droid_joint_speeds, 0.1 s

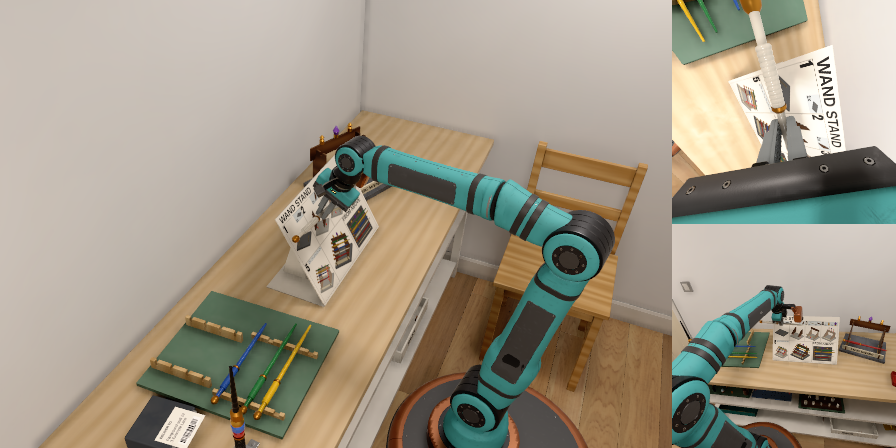R joints 9 -15 108 3 62 84, 588 -72 1037, 42 -2 -91, 91 -6 42, 9. Camera -17 1121 2004, 34 -72 -60, -90 -44 2

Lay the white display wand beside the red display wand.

[0.34, 0.25, -0.32, 0.12, 0.05, -0.26, 1.00]
